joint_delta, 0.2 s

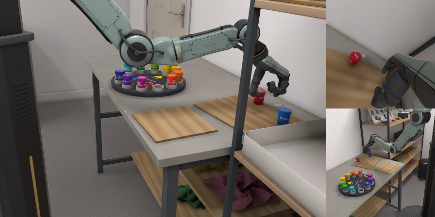R joints 52 33 72 4 -69 -5, 547 -539 881, 0 0 -100, 69 -72 0, 31, tips 21 21 130, 22 91 132, 8 52 90, -13 49 80. Torso joints 664. Base. Camera -564 -766 1273, 80 46 -39, 51 -86 3

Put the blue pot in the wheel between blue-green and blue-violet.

R536539419502547489501t500499500i500501500m500500500r500500499 B500500500
